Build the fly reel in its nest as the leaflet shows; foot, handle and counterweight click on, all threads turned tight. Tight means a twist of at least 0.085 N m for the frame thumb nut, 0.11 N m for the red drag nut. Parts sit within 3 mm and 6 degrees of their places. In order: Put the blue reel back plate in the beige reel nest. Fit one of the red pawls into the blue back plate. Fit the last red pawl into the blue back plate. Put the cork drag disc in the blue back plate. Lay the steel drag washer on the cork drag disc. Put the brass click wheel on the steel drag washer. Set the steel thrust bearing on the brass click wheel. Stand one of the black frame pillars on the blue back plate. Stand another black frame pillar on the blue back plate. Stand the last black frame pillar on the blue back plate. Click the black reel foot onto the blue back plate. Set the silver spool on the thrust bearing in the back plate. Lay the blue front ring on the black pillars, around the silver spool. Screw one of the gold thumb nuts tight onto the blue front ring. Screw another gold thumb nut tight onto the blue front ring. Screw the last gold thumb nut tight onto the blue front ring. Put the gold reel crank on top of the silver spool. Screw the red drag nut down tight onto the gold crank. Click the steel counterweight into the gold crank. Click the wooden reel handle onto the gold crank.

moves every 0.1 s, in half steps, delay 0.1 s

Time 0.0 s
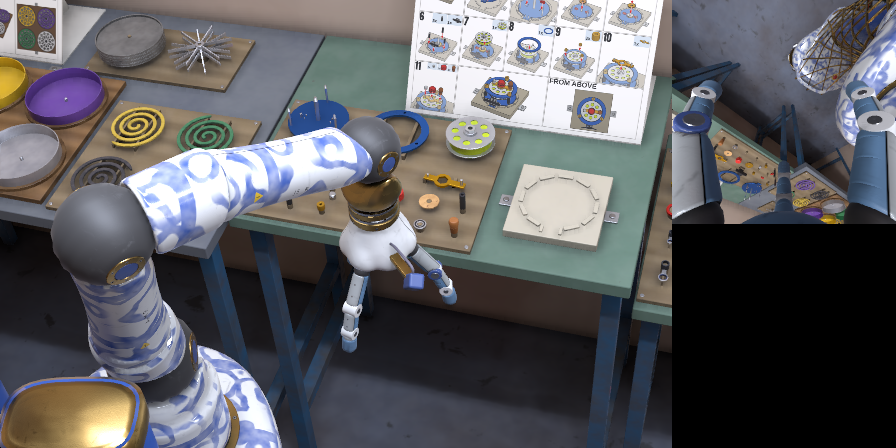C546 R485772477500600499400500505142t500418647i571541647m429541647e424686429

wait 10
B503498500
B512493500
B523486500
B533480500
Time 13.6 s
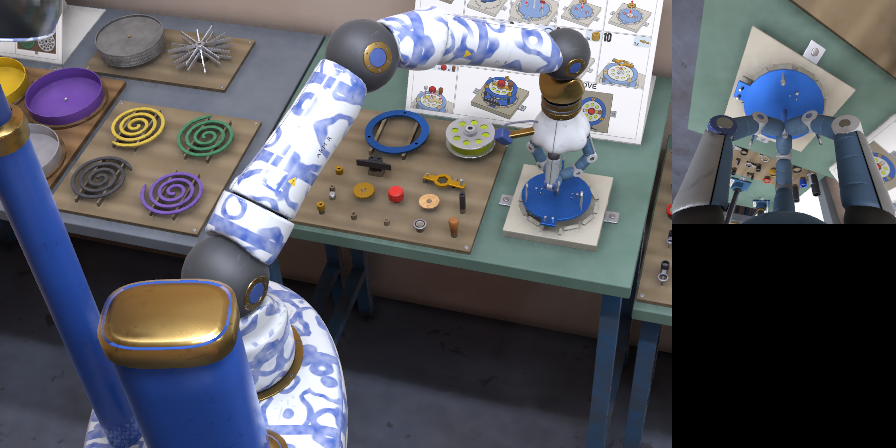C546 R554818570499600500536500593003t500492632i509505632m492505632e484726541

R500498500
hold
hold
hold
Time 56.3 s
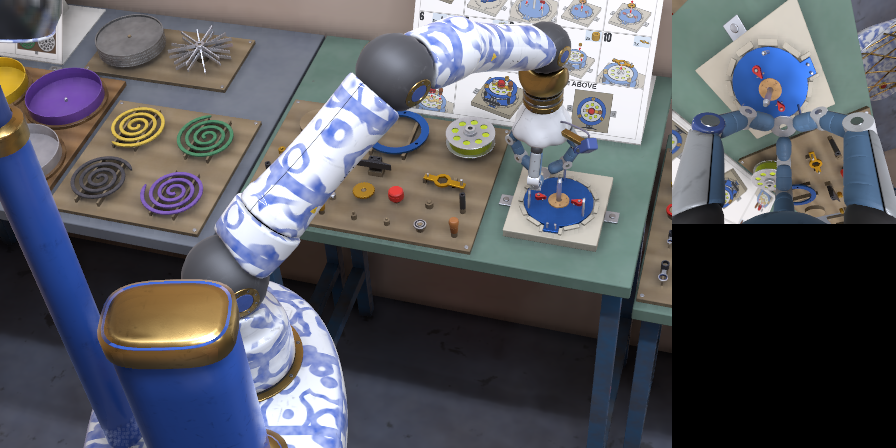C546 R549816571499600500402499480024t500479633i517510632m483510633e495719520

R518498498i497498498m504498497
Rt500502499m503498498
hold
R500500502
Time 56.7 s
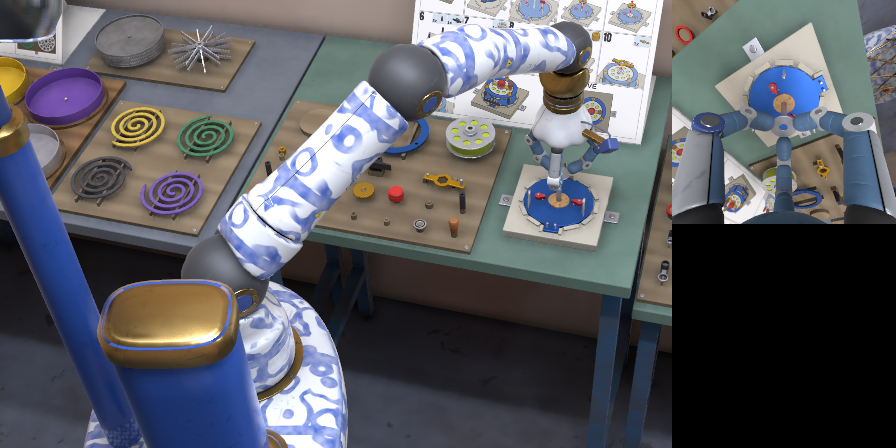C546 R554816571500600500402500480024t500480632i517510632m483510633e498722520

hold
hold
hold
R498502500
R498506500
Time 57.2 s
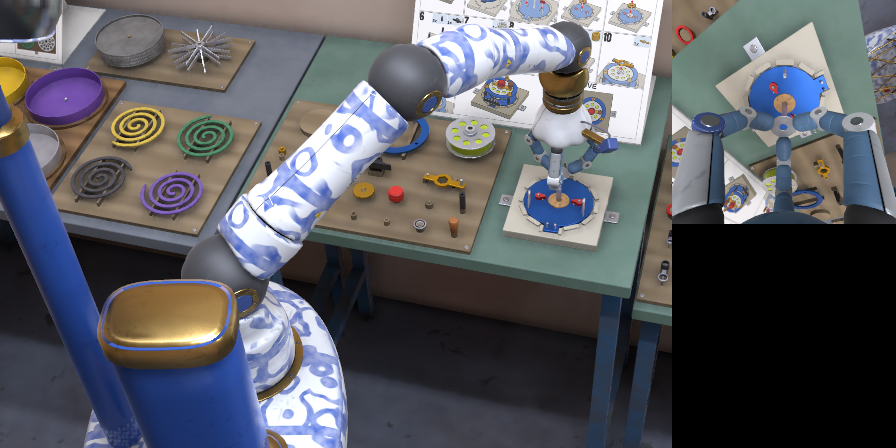C546 R554816571500600500402500480024t500479633i517509632m483510633e498722520

R498506498
R500506498
R500508500
R500510500
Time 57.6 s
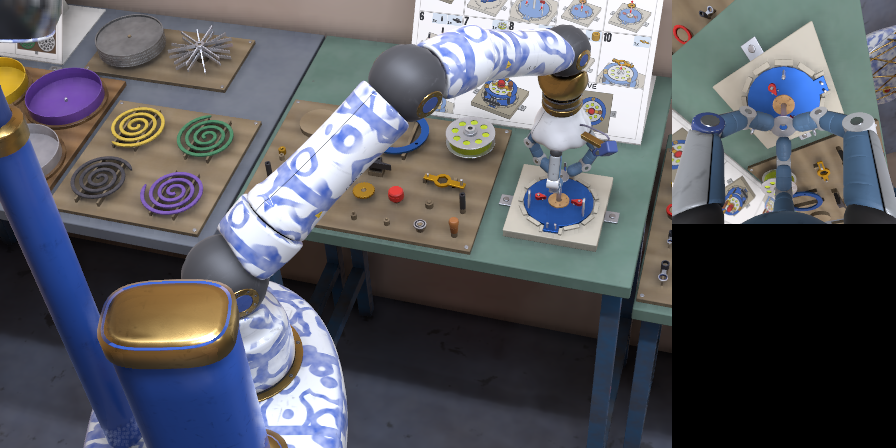C546 R554817571500600500402500480024t500479633i517509632m483510633e498722520

R500512500
R500514500
R500524500
R500536500
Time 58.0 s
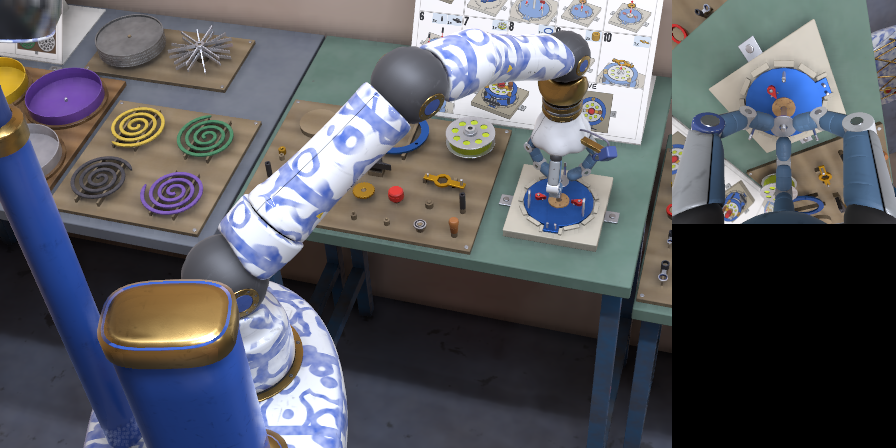C546 R554820571500600500402500480024t500479633i517509632m483509633e499723521

R500540500
R500538502
R500530500
R500518500
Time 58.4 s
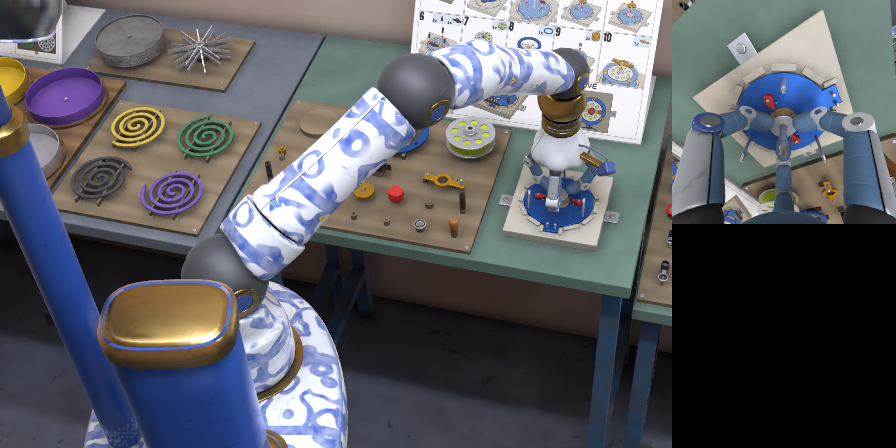C546 R554828571500600500402500480024t500479633i517509632m483509633e500727522

R500508500
hold
hold
R500500500500502500500t500501499i499499499m502500499
Rt500501500i499500500m501500500
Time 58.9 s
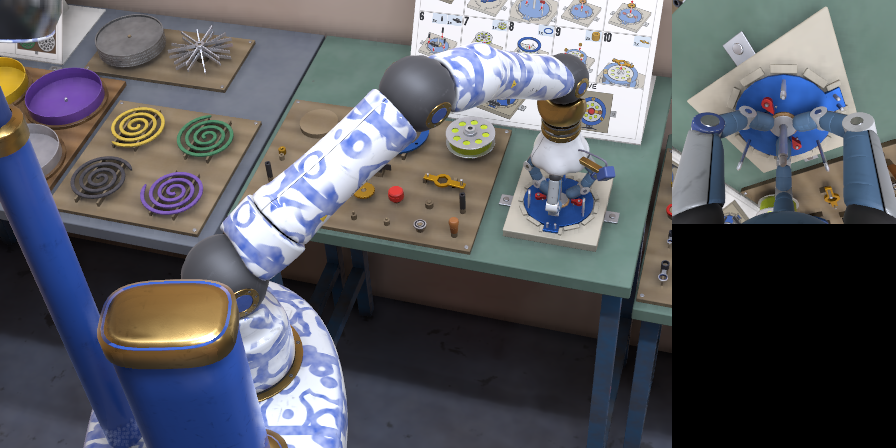C546 R554830571500600500402500480024t500479633i517509632m483509632e501728522

Rt500499500i501501500m499500500
Rt500498500i502501500m498501500
Rt500497500i503502500m497501500
Rt500496500i503502500m496502500
R500500500i503502500
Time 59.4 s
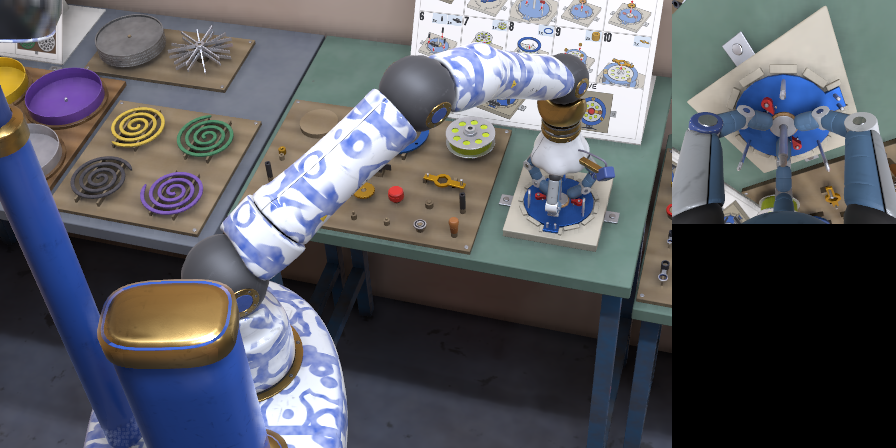C546 R554830571500600500402500481028t500477633i519511632m481510632e501728522

Rm497502500
R500498500i502501500
R500488500m499501500
R498472500t500498500i503502500m498502500
R492448501t500495500i504503500m496503500
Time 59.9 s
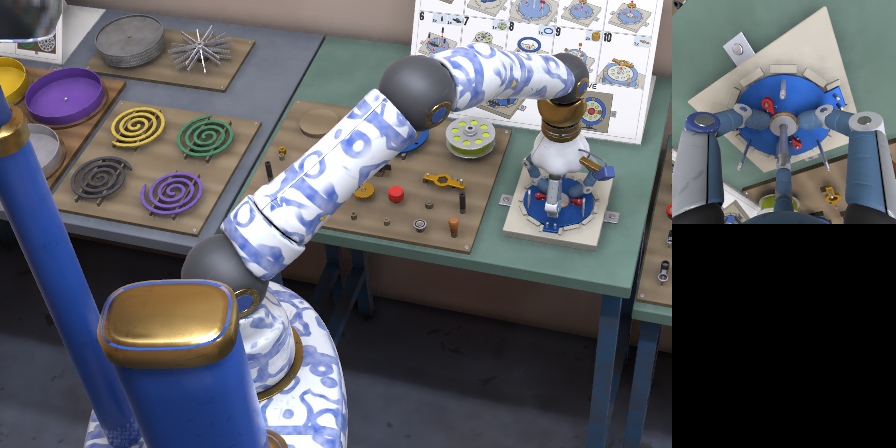C546 R554829571500600500402500481034t500475633i522512632m478512633e501728522

R482430502
R459428507t500497500
R437438511500502500500
R412460515
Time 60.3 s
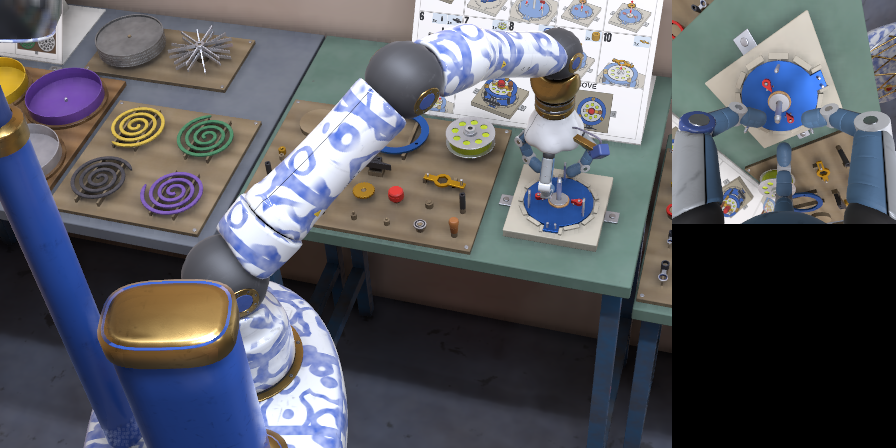C546 R550817571500600500402500481043t500470633i525515632m474515633e496719520

R398480519
R392498521500502502500
R390512521
R388522519
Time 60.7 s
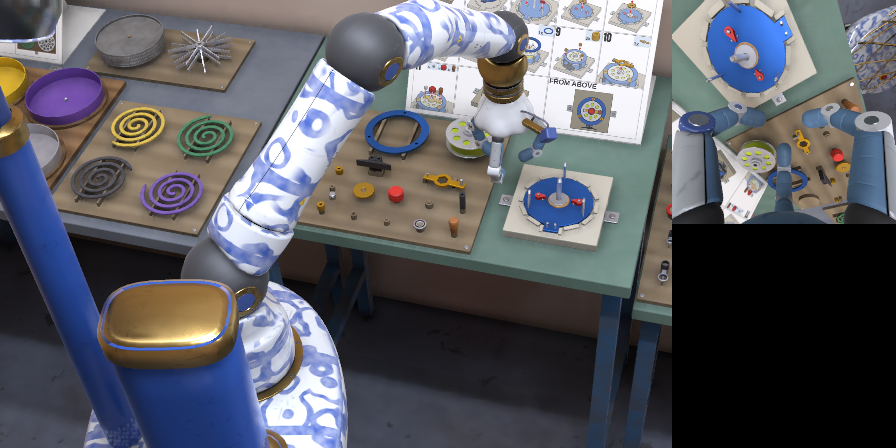C546 R530811575501600501402501482044t500470633i526515632m474515633e485707520

R388528521500502502500
R388530521
R388532521
R386532520
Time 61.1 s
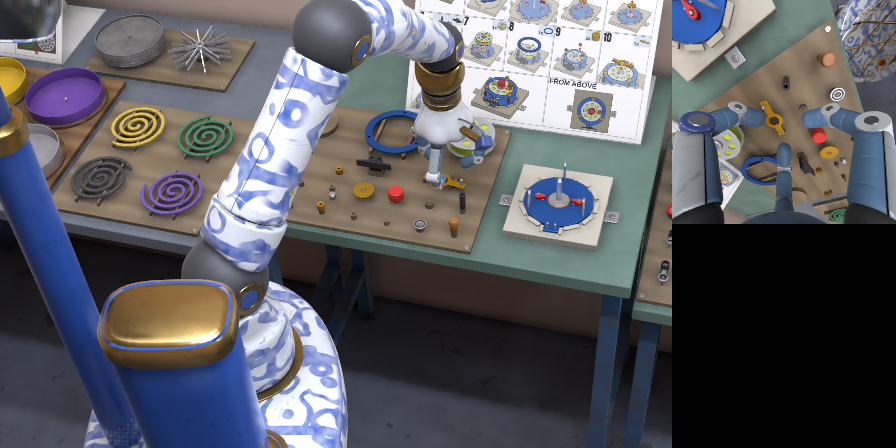C546 R510816578501600500401501484044t500470633i526515632m474515633e476702523

R390530521500502502500
R400528520
R416524515
R439518511
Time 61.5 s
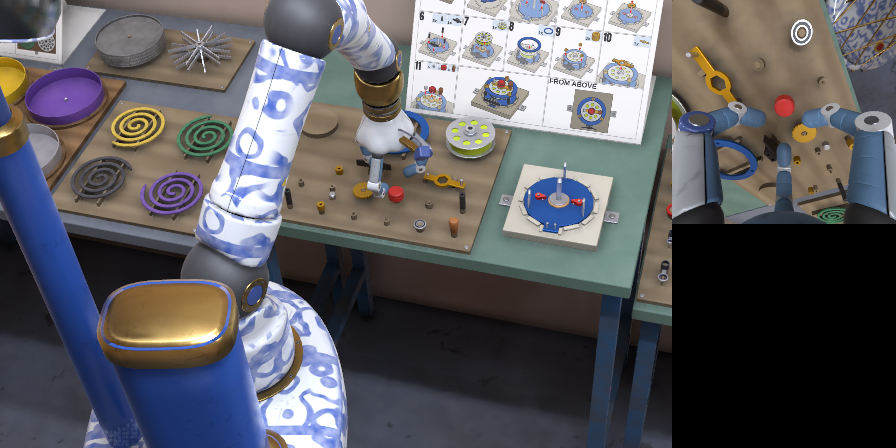C546 R485823583500600500401500485044t500470633i526515632m474515633e467701528

R463510507
R484504503
hold
hold
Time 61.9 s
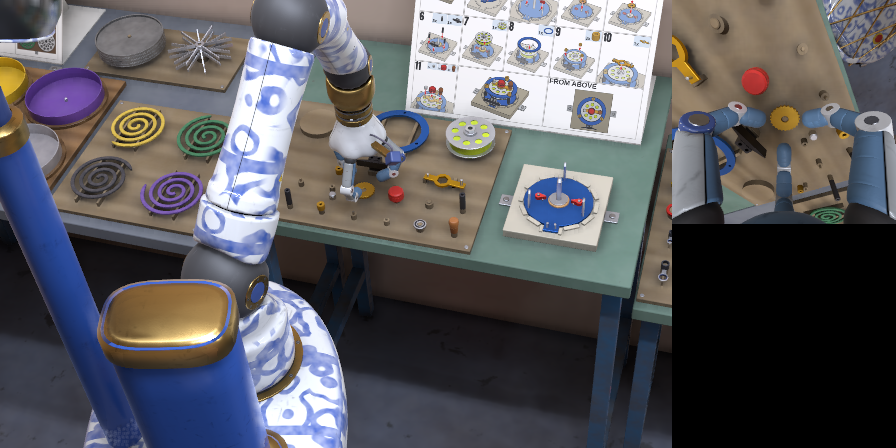C546 R475826584500600500401500485044t500470633i526515632m474515633e464702531

hold
hold
R500500500
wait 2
R500504500500502500500
R500508500
R500514500
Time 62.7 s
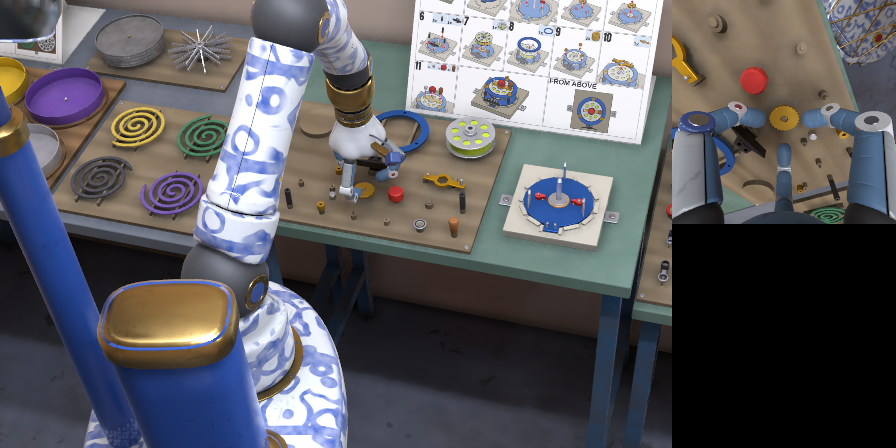C546 R475826584500600500401500485044t500470633i526515632m474515633e464702531

R500520500i498498500m502499500
R500518500t500502500i496497500m504497500
R500512500
Rt500505500i496498500m504497500
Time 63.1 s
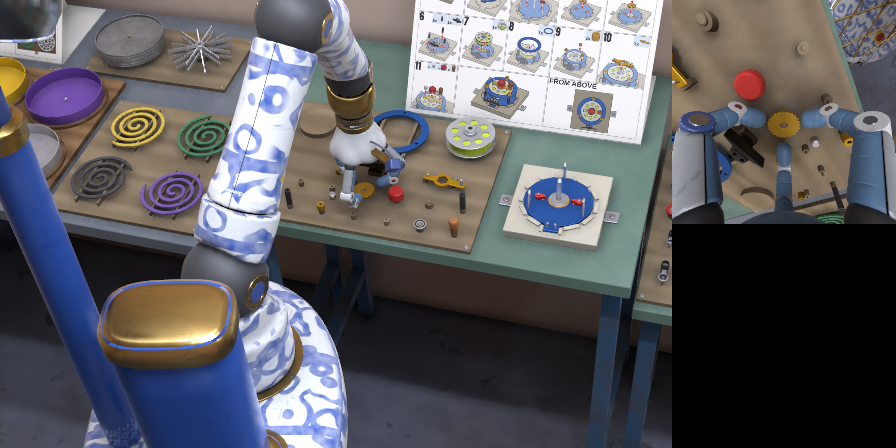C546 R475830584500600500401500486042t500470633i524514632m475514633e465704533

R500502500t500505500i496498500m504498500
Rt500505500i496498500m504498500
Rt500504500i496498500m504498500
Rt500503500i500500501m502499500
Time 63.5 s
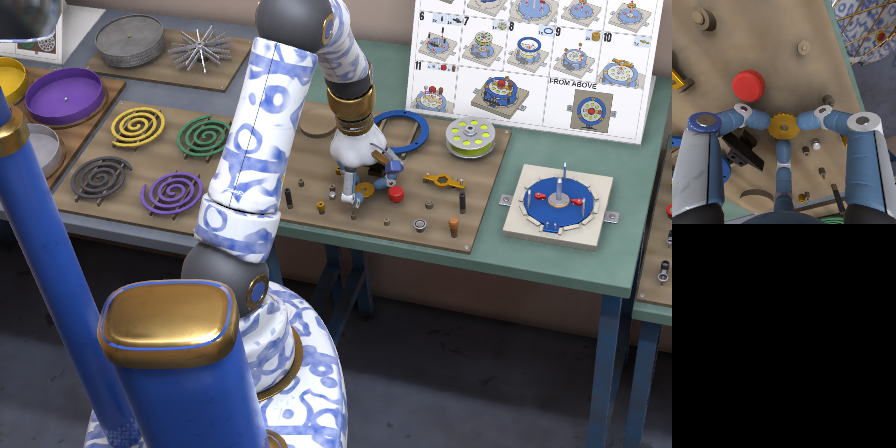C546 R475830584500600500401500486031t500476633i520512632m480511633e465704533

Rt500501500m500501500
Rt500500499i497498498m503498498
Rt500502498i494497497m505497497
hold
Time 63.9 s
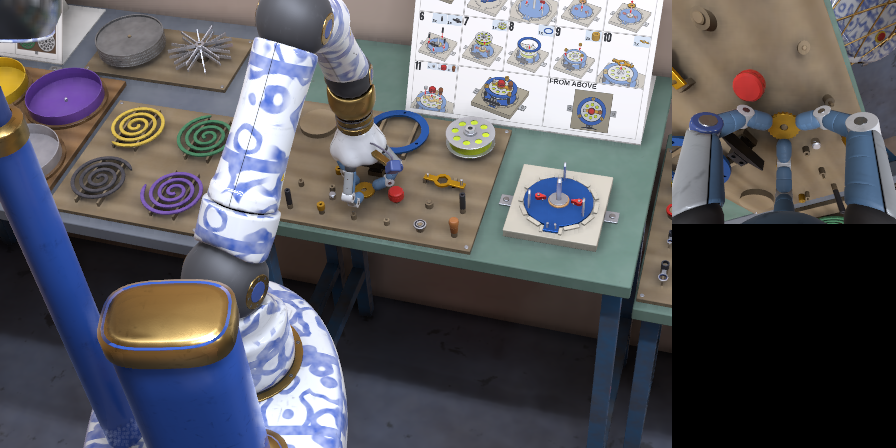C546 R475830584500600500401500486029t500477633i519511633m481511632e465704533

Rm506497498
Rt500503499
hold
R500500500i495497497
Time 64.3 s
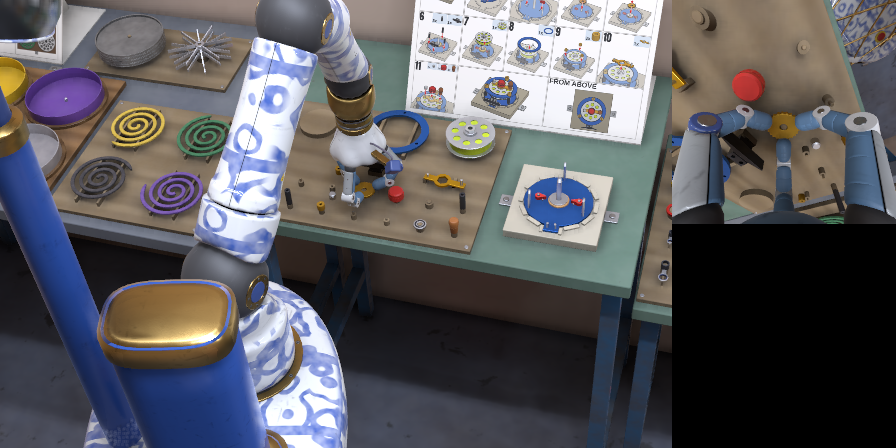C546 R475830584500600500401500486029t500477632i519511633m481511633e465704533

R500494500
R502484498
R510466497
R522452496
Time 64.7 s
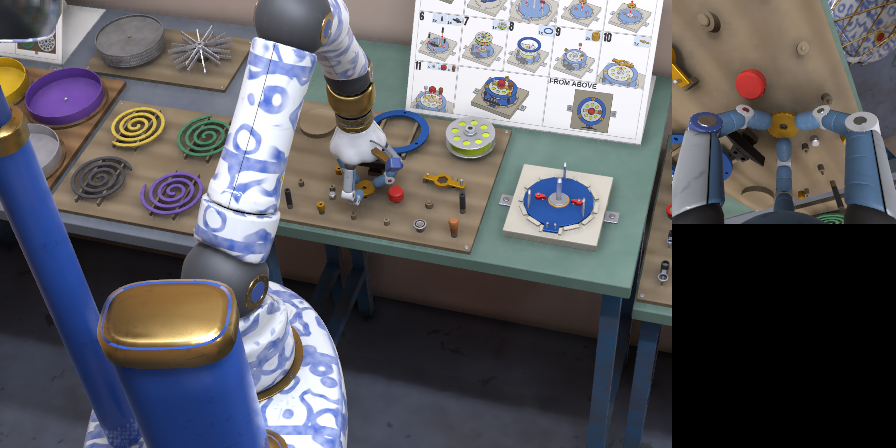C546 R475829584500600500401500486028t500477633i519511633m481511633e465703532

R545446492
R569448488
R592460484
R602476481
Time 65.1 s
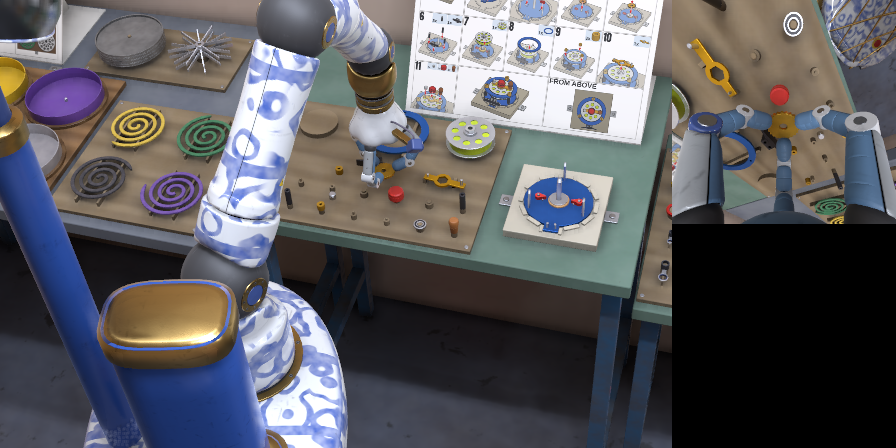C546 R487817582500600500401500485028t500477633i519511633m481511633e466699526

R608488479
R610496479500502498500
R610500479500502498500
R610500479
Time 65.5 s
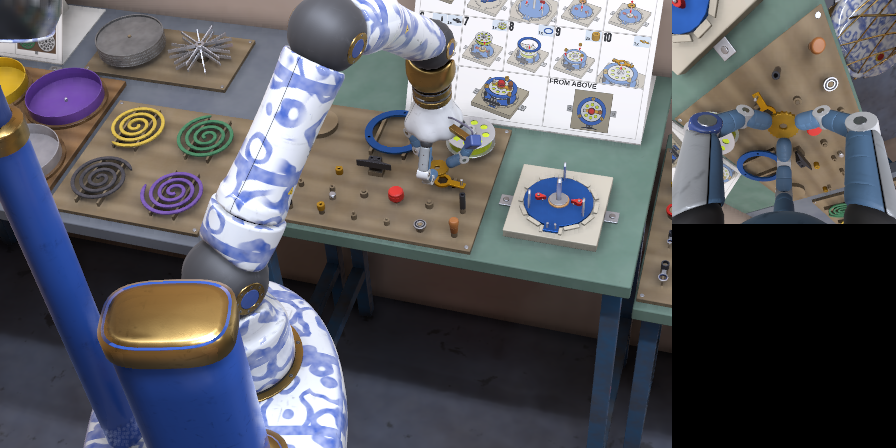C546 R509815578500600500401500486028t500477633i519511633m481511633e475702522

R610500479e544532500
R608498481e544536502
R608498481500502498500e548540498
R606500479t500503498m504496497
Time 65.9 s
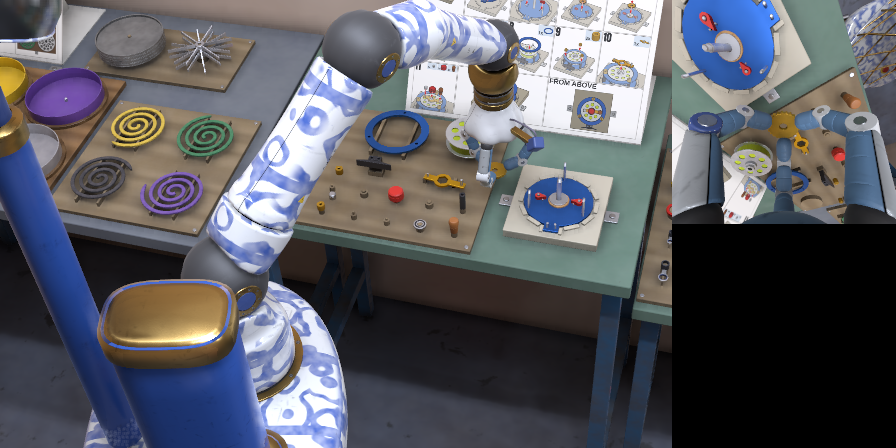C546 R532815575499600500401499486028t500477633i519511633m481511633e485709521

R596500482
R582500485
R559500489
R539500493
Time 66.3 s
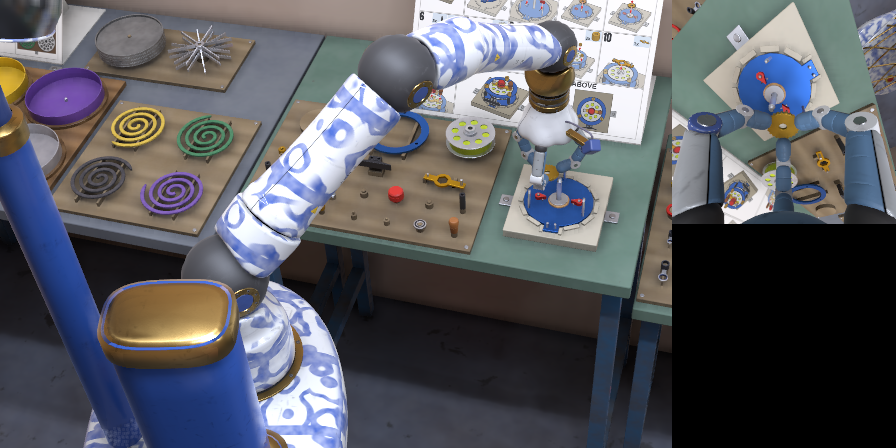C546 R551815571499600500401499487028t500476633i519510632m481510633e495718520

R516498497
R506498499
hold
hold
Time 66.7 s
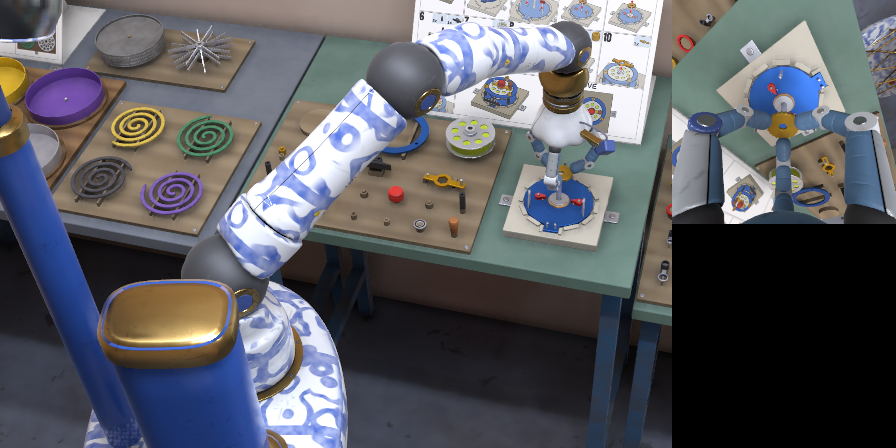C546 R554815571500600501401500487028t500476633i519510632m481510633e497721520

hold
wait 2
R498502500498502500500
R498506500
R498508500i495498499
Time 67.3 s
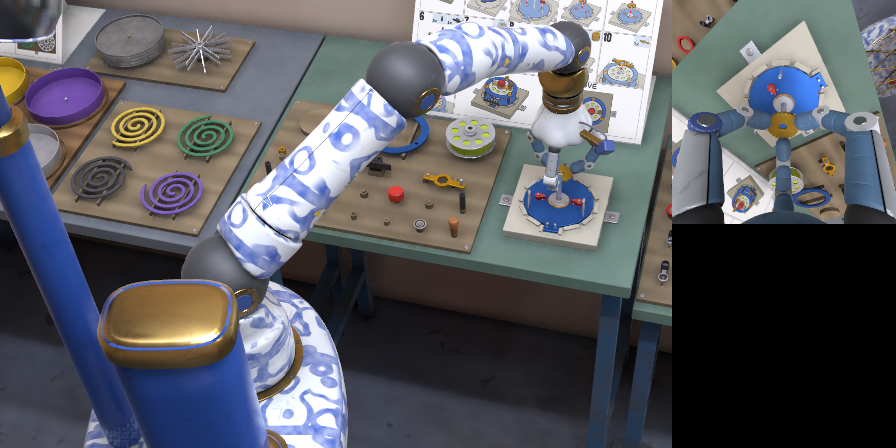C546 R554816571500600500401500488028t500476633i519510632m481510633e497721521

R498506500
R498506500
R500508500
R500512500
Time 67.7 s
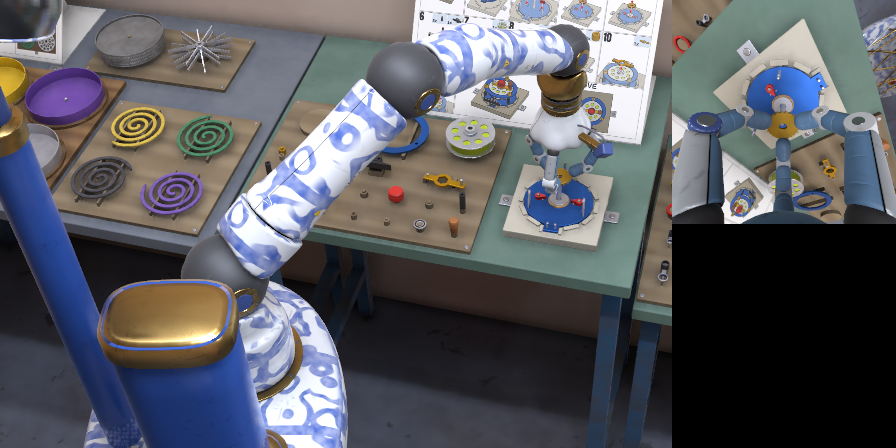C546 R554817571500600500401500488028t500476633i519510633m481510633e497722521

R500514500
R500524500
R500534500
R500540500
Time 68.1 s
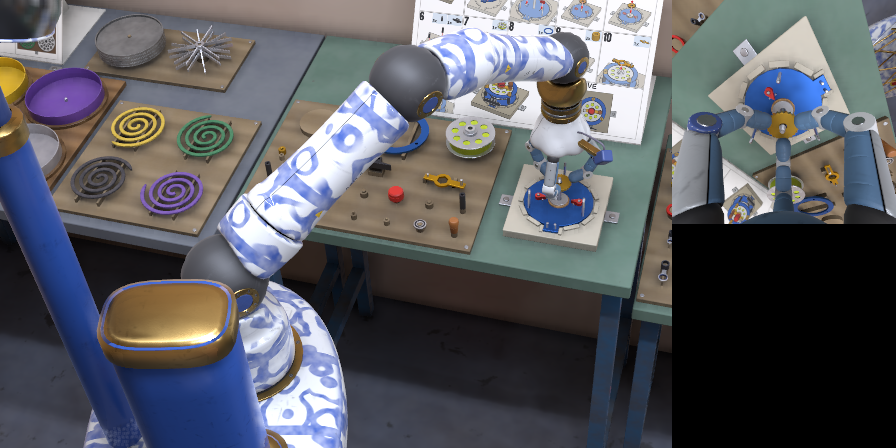C546 R554821571500600500401500488028t500476633i519510634m481510633e498723521

R500536500
R500528500
R500518500
Rt500504498i496497497
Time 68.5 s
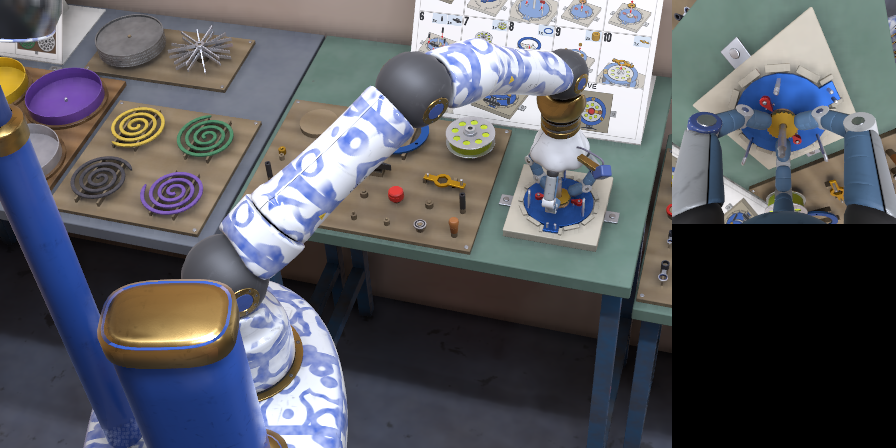C546 R554828571500600500401500488028t500476633i519510634m481510633e500727523

R500502500
hold
hold
Rt500503498i497498498m504498498
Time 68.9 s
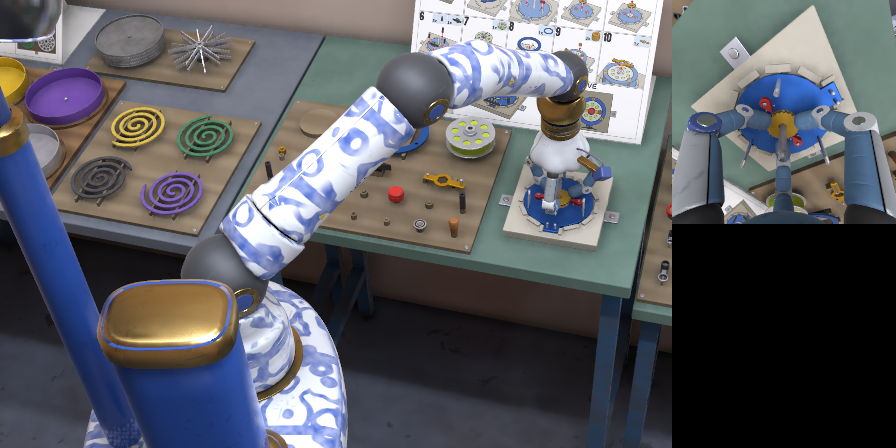C546 R554829571500600500401500488028t500476633i519510633m481510633e500727523

Rt500501499i499499499m501499499
Rt500499500i501500500m499500500
Rt500498500i501501500m499501500
Rt500497500i502501500m498501500
Rt500497500i503502500m497502500
Rt500496500i505503500m495503500
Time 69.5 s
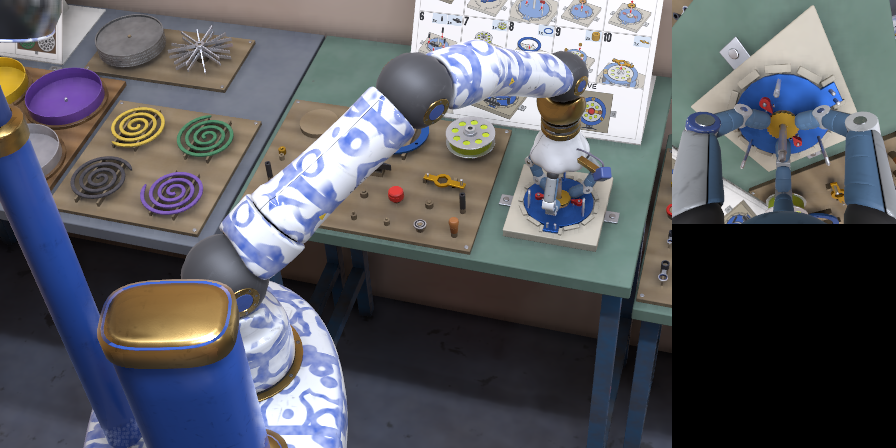C546 R554829571500600500401500488031t500474633i520511633m480510633e500727523

Rt500498500m496503500
R500492500
R498480500i501501500
R498462500t500501500
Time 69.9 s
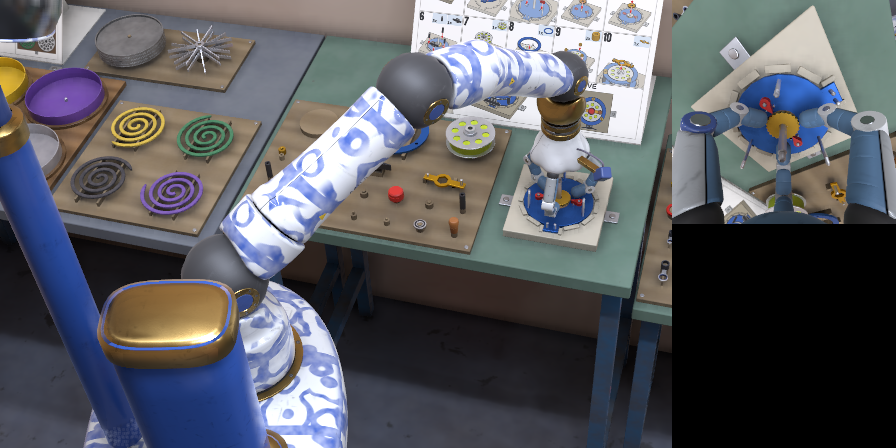C546 R554829571500600500401500488040t500471633i524513633m476513633e500727523

R496442500t500504500i498499500m502499500
R486434497t500502499i499500499m501500499
R468436495t500503499i496498498m504498498
R446452493t500503500i496498500m503499500
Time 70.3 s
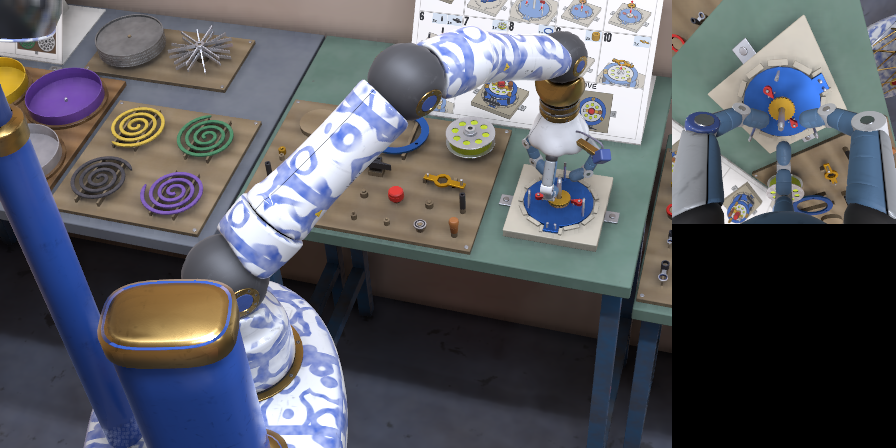C546 R553818570500600500401500488037t500474633i524513633m476513633e497721521

R425470490t500501500i498499500m502499500
R409492488500498502500t500499501i500500501m500500501
R399506487t500499500i499500500m501500500
R399522485t500502499i496498499m503498499
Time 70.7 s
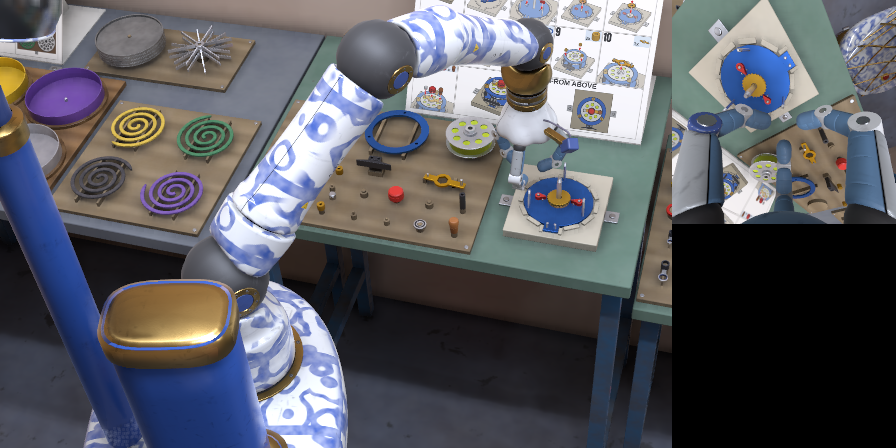C546 R538811568501600500401501488033t500475632i521512632m479512632e488708517

R397532485t500500499i499500500m500500501
R397540485500498502500t500502499i497498499m502498499
R399544485t500501501i501501501m500500501
R407542488
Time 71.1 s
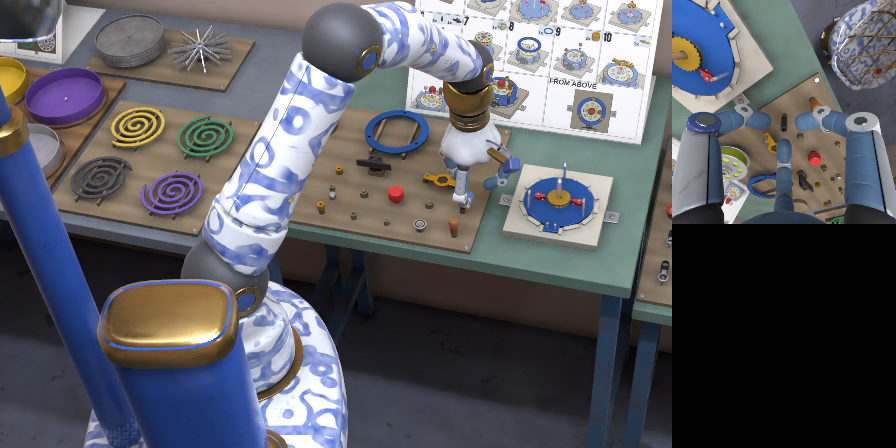C546 R517817565501600500401501487030t500476632i519511632m480512632e479701516

R418536491500498502500
R441526491
R464516495
R482508498
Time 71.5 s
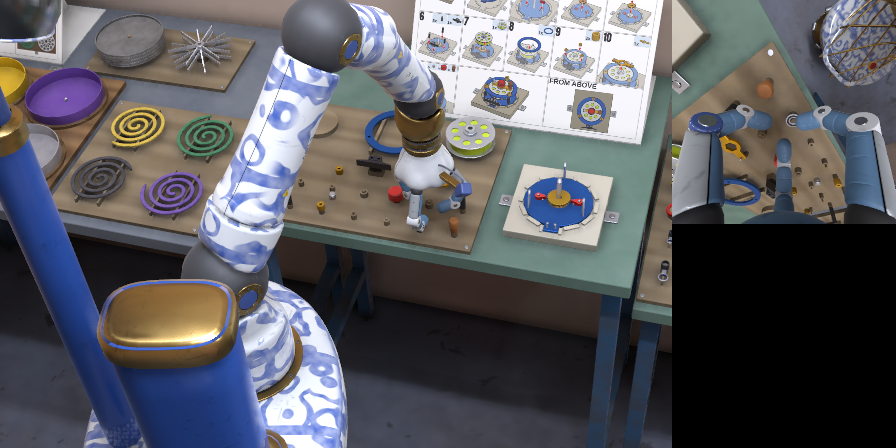C546 R500825563500600500401500486030t500477633i519512633m480511633e474698518

hold
hold
hold
hold
hold
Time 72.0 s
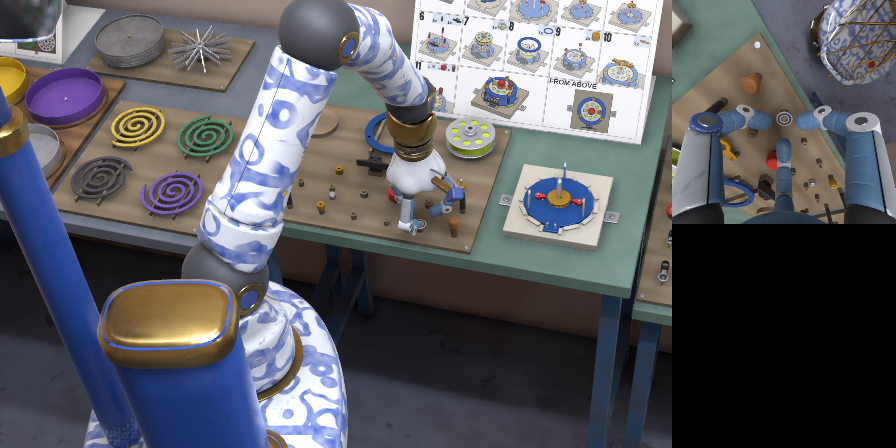C546 R498826562500600500401500486030t500477633i519512633m480511633e473698518

hold
R500504500
R500508500
R500514500
R500518498t500503500i498498500m503499500
R498518498t500505500i496497500m505497500
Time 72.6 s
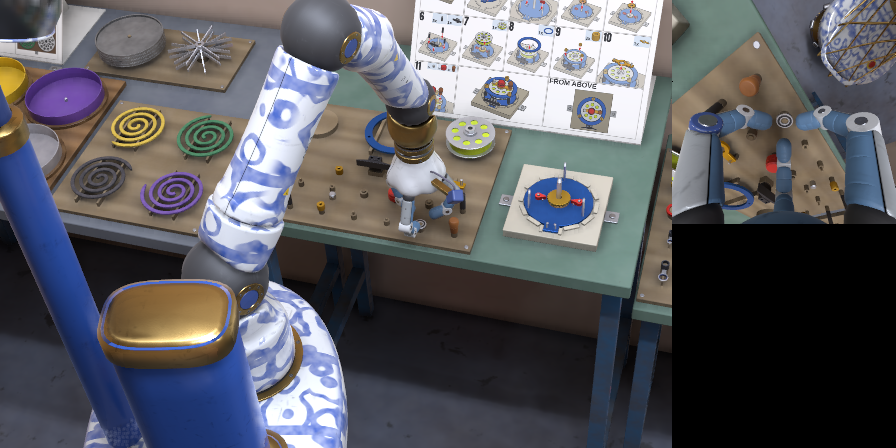C546 R498828562500600500401500486030t500477633i519512633m480511633e474699519

R498512500t500505500
Rt500504500i495497500m505497500
Rt500504500i495497500m505497500
Rt500504500i495497500m505497500
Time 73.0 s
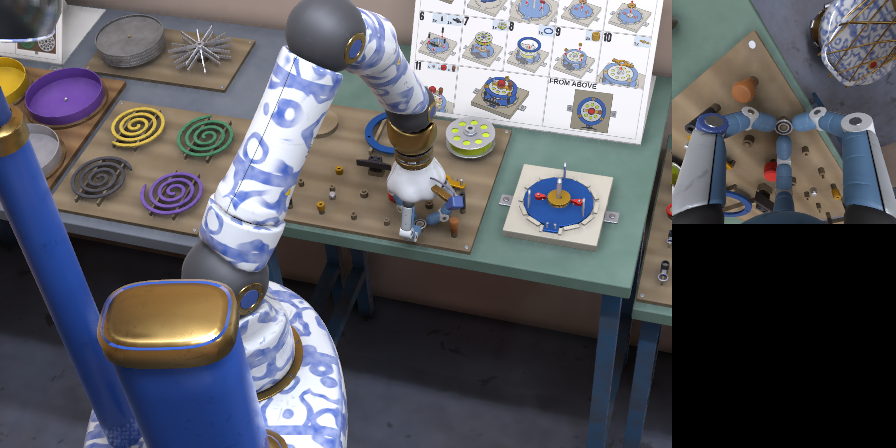C546 R498830562500600500401500486020t500482633i516509633m485509633e475701520

R500500500t500504500i495497500m505497500
Rt500501498i497498497m503498497
Rt500502497i495497495m505497495
hold
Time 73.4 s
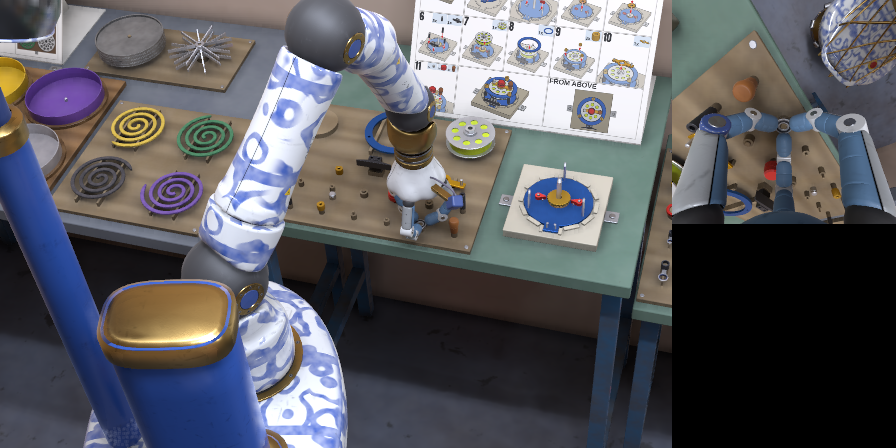C546 R498830562500600500401500486015t500484634i513508634m487507634e475700520

Ri495498497
Rm504498497
hold
hold
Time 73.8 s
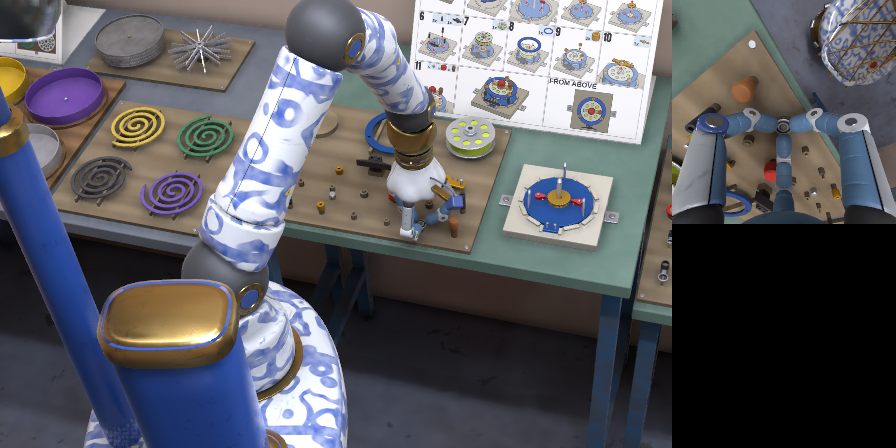C546 R498830562500600500401500486015t500483632i513507632m487507632e475701520

R500492500
R502484500
R510466501
R524452502
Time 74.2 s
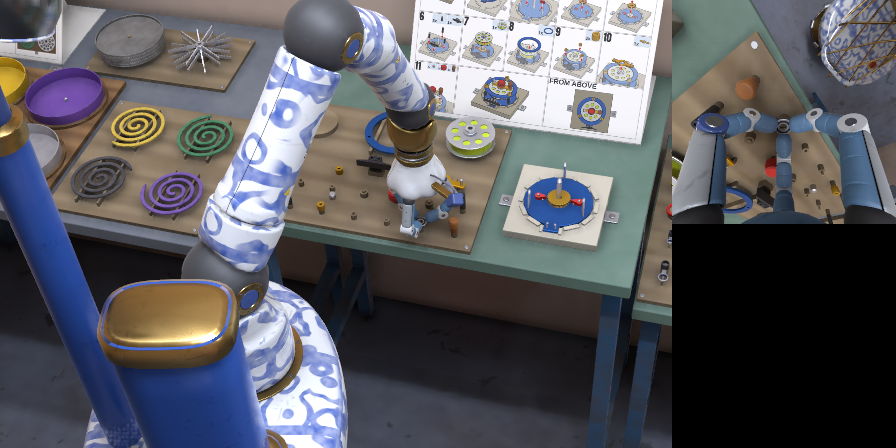C546 R498828562500600500401500486015t500483632i513507633m487507632e474700520

R546446506500498498500
R569448510
R589462514498498500500
R603476515
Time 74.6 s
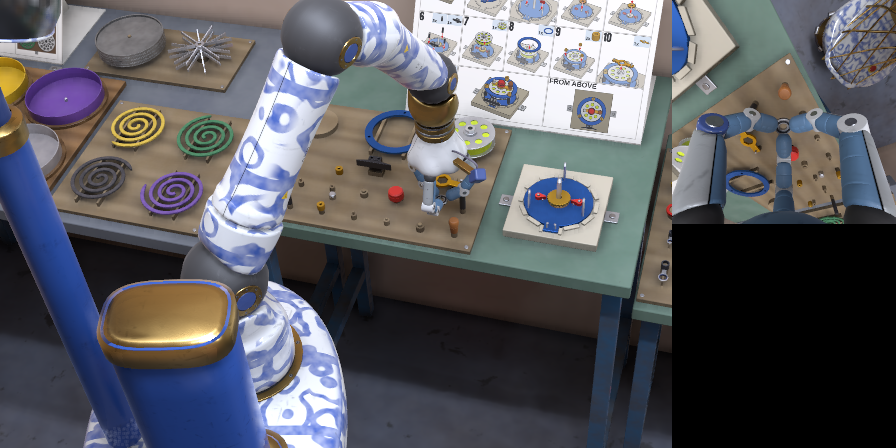C546 R509817564500600500401501485015t500483632i513507633m487507632e474698515

R609488515500496500500
R611494515
R609500515500498498500
R609500515500498498500
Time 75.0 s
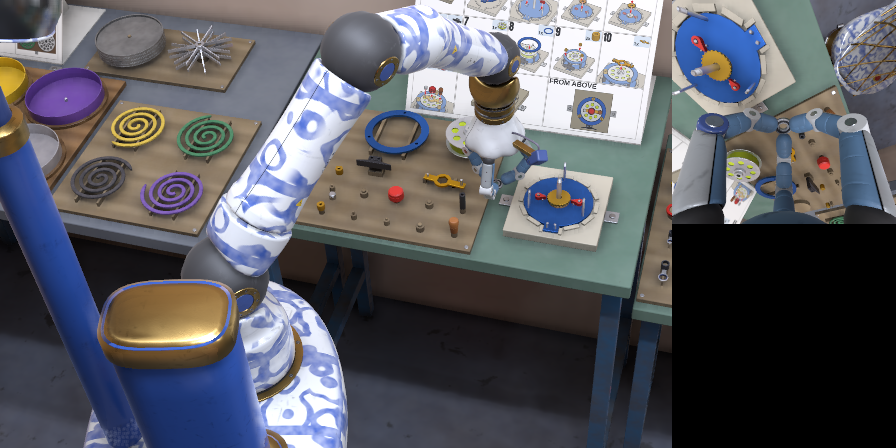C546 R529815567499600500402499483015t500483632i513508633m487507632e485705516

R599500514
R583500511500498498500
R559500509500498498500
R538500505
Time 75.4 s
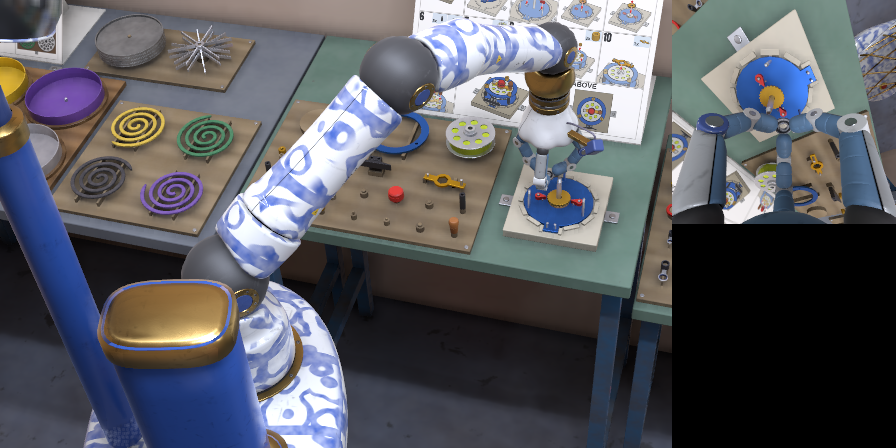C546 R551815570499600499402499481015t500483632i513508633m487507632e495718519

R518500504i495497497m504497498
hold
hold
hold
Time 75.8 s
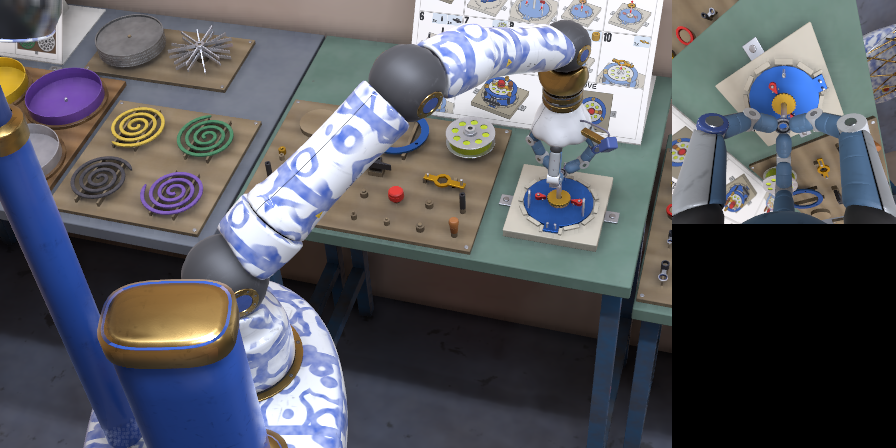C546 R554815571500600500402500481015t500483632i513507633m487507632e498722520

hold
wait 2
R500502500
R500504498
R500506498
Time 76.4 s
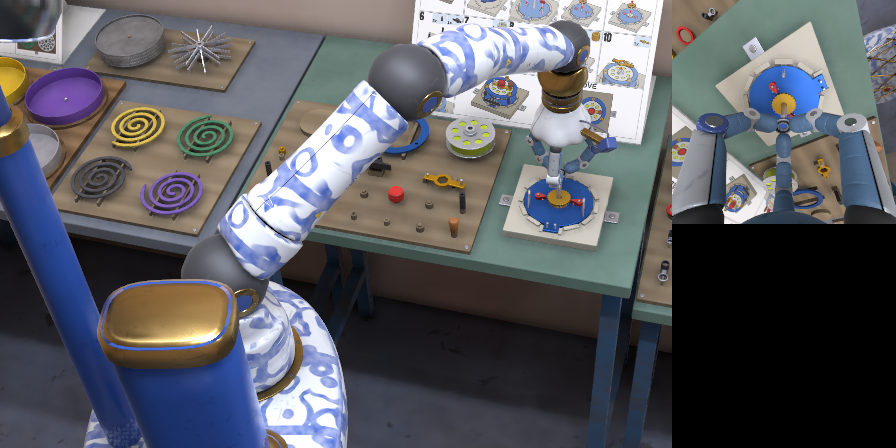C546 R554816571500600500402500481015t500483632i513507633m487507633e498722520

R500506498
R500508500
R500510500
R500510500
